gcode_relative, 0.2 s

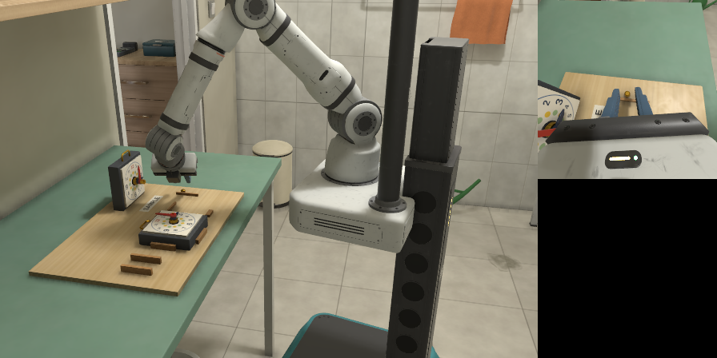R 483 198 64, 28 -64 -71, -91 -41 0, 27. Camera -309 1289 626, 40 -83 -39, -90 -43 -1

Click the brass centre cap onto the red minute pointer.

G91 G1 X4.7 Y-9.5 Z-10.0 A0.1 B0.1 C-0.5 S26.8
